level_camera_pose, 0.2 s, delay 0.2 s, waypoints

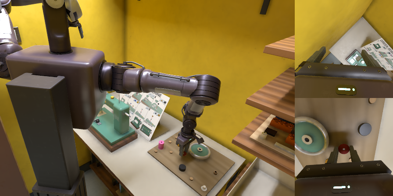R 244 770 798, 1 100 0, -74 1 -67, 34. L -454 269 1257, 5 92 38, 99 0 -11, 110. Base. Camera 822, 3 48 88, 100 -6 0
R561693449501600500426501433034 L386567564505592538599500489110 B500500500

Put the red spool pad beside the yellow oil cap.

R539674468500600500455500411024 L386567564505592538599499489110
